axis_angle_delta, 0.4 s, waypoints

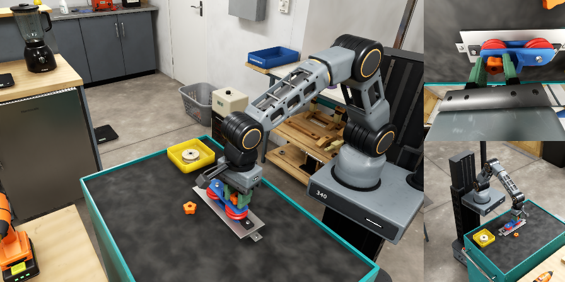R 536 -115 74, 0 0 -100, 0 -100 0, 32. Base. Camera 975 249 598, -59 -61 -54, -72 69 0

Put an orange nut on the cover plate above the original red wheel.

position: 0.0 0.0 0.0; rotation: -0.03 0.02 -1.00 0.6; gripper: 4.7
base: 0.0 0.0 0.0
